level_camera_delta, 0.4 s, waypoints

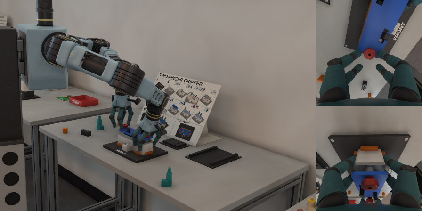R -38 554 1531, -23 94 25, -74 0 -67, 52, tips 19 -33 131, 19 35 131, -19 35 131, -19 -33 131. L -143 503 1638, 0 100 0, -46 0 -89, 34, tips 19 25 131, 19 -25 131, -19 -24 130, -19 24 131. Base. Camera 1422, 1 25 97, 100 -4 0

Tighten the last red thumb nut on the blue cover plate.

R500500500500500500485t500519496i500469491m500469491r500529491 L500500481500379500499t500500500i500500500m500500500r500500500 B500500500
